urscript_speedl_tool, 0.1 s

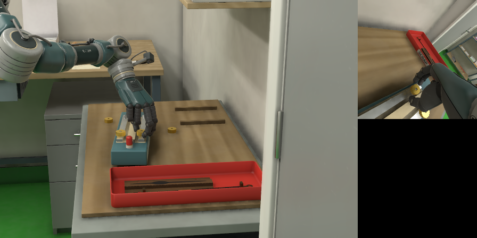R -97 542 1497, -1 100 0, 62 0 -79, 34, tips 15 22 124, 24 71 126, 6 71 125, -10 40 63, -21 39 57. Base. Camera 623, 0 32 95, 100 0 0

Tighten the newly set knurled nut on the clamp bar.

speedl(in_tool([-0.004, -0.007, -0.010, 0.00, 0.00, -2.05]), a=5)
rq_move(163)
set_thumb([0.000, 0.000, 0.000])
set_index([0.000, 0.000, 0.000])
set_middle([0.000, 0.000, 0.000])
set_ring([0.000, 0.000, 0.000])
set_little([-0.005, -0.002, 0.021])
set_base([0.000, 0.000, 0.00])
